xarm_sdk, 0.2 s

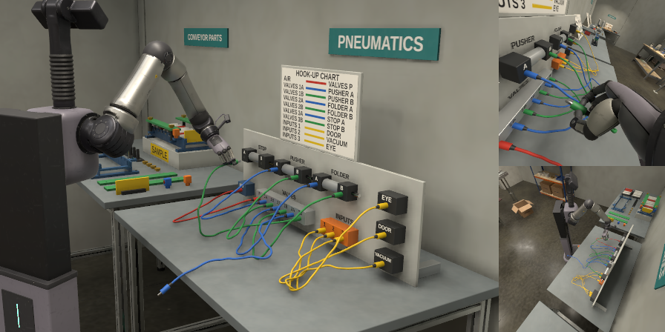R 456 -328 1057, 34 -33 -88, -68 -73 1, 2, tips 14 29 90, 16 48 91, 6 38 53, -8 36 47. Base. Camera -1126 -1299 1488, 84 49 -23, 50 -87 1
arm.set_servo_cartesian([455.6, -327.8, 1057.0, 179.5, -28.2, -42.9])
arm.set_gripper_position(20)
arm.move_thumb(14.2, 28.6, 90.1)
arm.move_index(15.6, 48.1, 91.4)
arm.move_middle(5.7, 38.0, 52.9)
arm.move_ring(-8.2, 36.0, 47.4)
base.move(0.0, 0.0, 0.0)

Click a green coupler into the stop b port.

arm.set_servo_cartesian([505.7, -315.6, 1038.5, 179.8, -21.8, -35.1])
arm.set_gripper_position(5)
arm.move_thumb(17.6, 50.4, 74.7)
arm.move_index(20.3, 26.2, 74.4)
arm.move_middle(5.7, 38.0, 52.8)
arm.move_ring(-8.2, 35.2, 48.0)
